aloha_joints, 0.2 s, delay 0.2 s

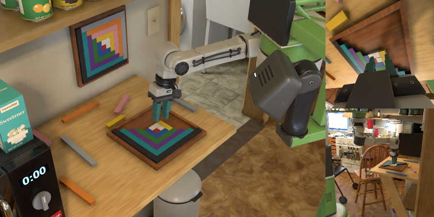R joints 127 81 -102 128 79 -77 78, 510 -380 1052, 16 8 -98, -95 -25 -18, 30. Torso joints 574. Base. Camera 878 679 1921, -27 -75 -60, -94 34 0
[2.212, 1.409, -1.782, 2.241, 1.384, -1.342, 1.353, 0.31, 0.574, 0.000, 0.000, 0.000]

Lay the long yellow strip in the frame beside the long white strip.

[2.020, 1.411, -1.724, 2.080, 1.398, -1.413, 1.868, 0.31, 0.573, 0.000, 0.000, 0.000]
